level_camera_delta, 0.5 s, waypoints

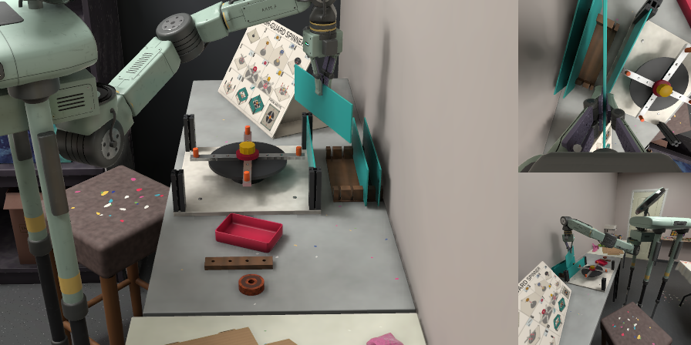R 144 684 1722, 1 100 1, -92 1 -40, 3. Base. Camera 908, -1 47 88, 100 2 0

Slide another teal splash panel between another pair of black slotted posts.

R403493562499431500497 B500500500
